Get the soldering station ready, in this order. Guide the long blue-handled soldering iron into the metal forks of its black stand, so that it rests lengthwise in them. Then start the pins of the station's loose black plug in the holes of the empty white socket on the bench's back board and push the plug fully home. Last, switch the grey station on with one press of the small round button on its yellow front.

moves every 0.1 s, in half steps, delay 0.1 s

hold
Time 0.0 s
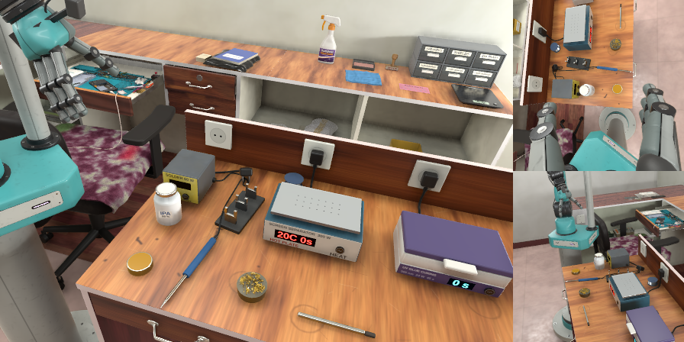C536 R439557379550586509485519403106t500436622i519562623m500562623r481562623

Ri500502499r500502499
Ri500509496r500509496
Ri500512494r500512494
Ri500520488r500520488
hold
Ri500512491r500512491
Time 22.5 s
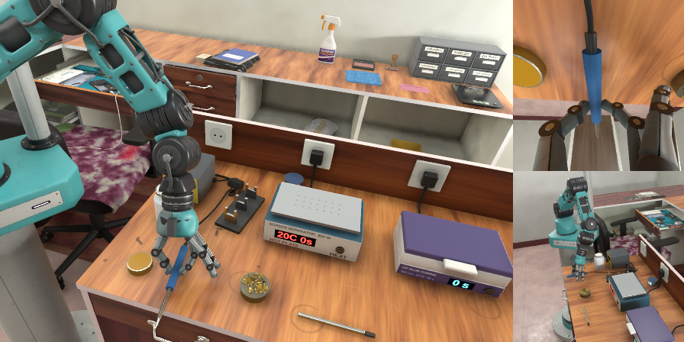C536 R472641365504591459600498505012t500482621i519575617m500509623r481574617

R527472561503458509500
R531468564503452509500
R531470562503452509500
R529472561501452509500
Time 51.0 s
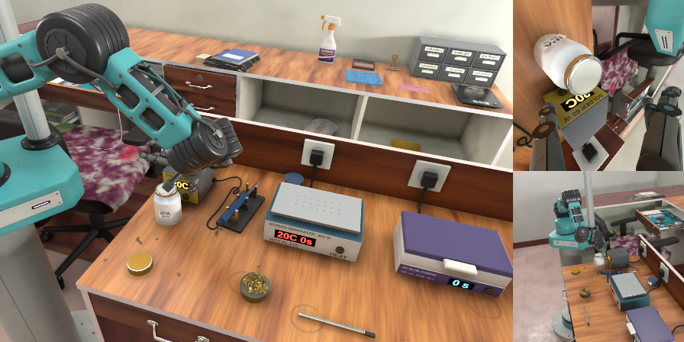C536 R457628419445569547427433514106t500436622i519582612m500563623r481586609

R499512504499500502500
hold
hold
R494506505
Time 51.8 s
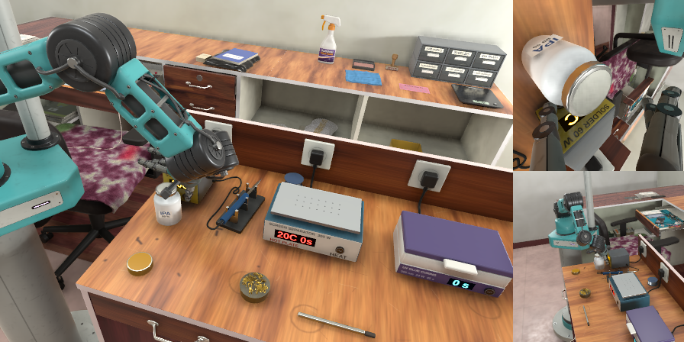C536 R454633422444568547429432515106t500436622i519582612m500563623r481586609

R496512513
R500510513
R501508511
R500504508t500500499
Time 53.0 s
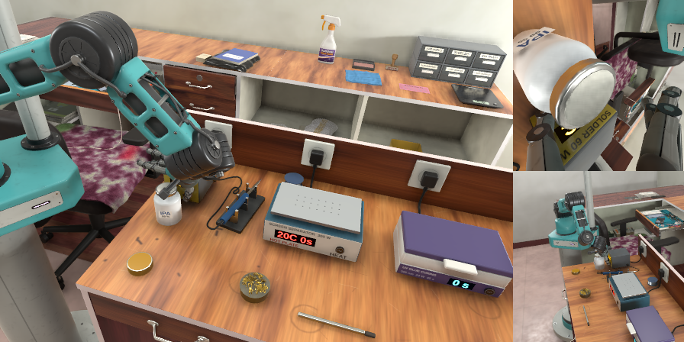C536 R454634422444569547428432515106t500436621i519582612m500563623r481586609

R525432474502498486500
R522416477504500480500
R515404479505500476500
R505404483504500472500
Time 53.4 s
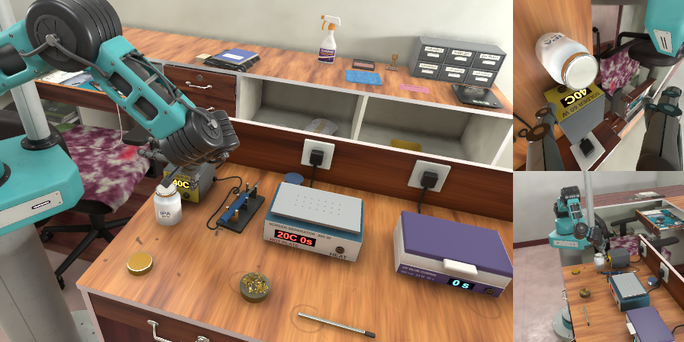C536 R459617417453574548421441513106t500436621i519582612m500563623r481586609

R495412488504500474500
R492422493503500476500
R493444496501500482500
R495462496502500488500
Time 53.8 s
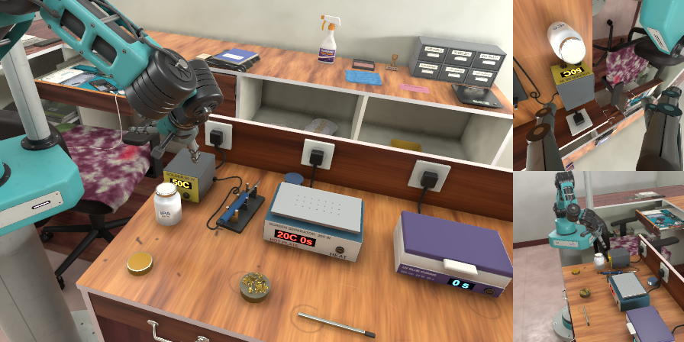C536 R458598414469581550410458511106t500436621i519582612m500563623r481586609

R499482497
R498494499501500498500
hold
hold
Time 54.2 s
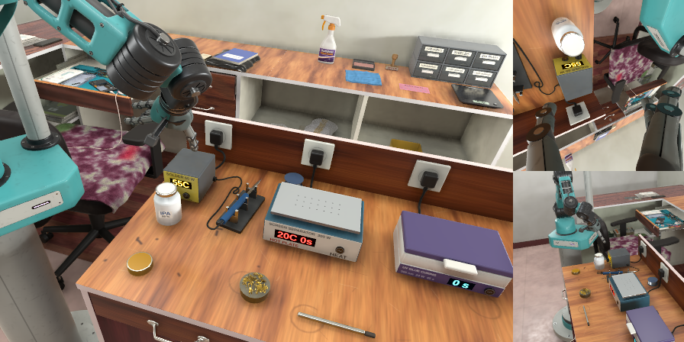C536 R458595414471581551409460511106t500436621i519582612m500563623r481586609

hold
hold
hold
hold
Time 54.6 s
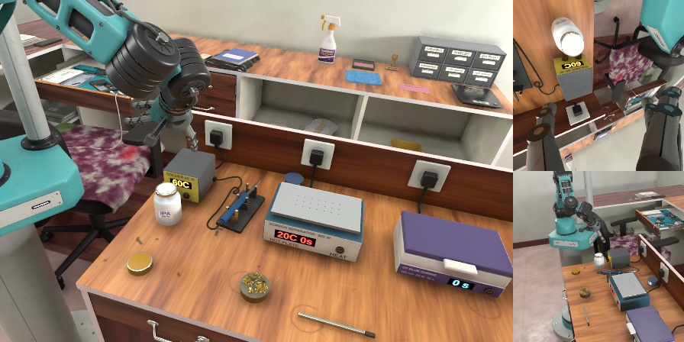C536 R458595414471581551409460511106t500436621i519582612m500563623r481586609

hold
hold
hold
hold
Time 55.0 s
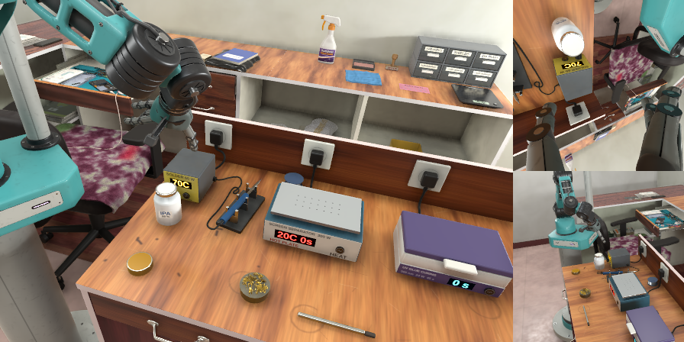C536 R458595414471581551409460511106t500436621i519582612m500563623r481586609

hold
hold
hold
hold
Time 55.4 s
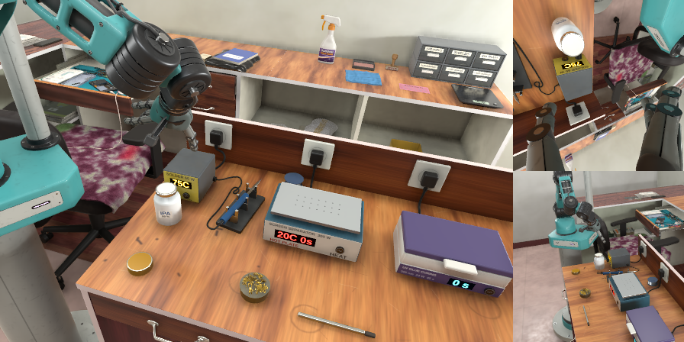C536 R458595414471581551409460511106t500436621i519582612m500563623r481586609

hold
hold
hold
hold
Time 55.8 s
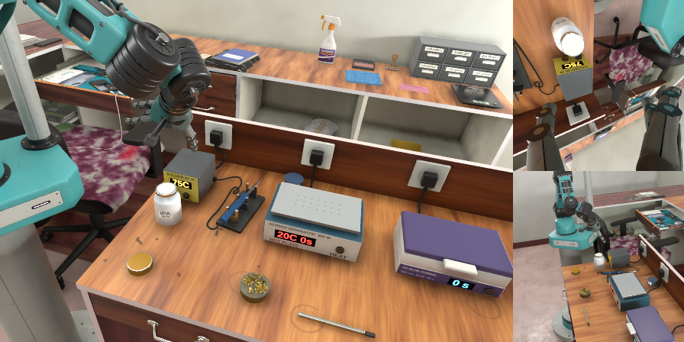C536 R458595414471581551409460511106t500436621i519582612m500563623r481586609

done
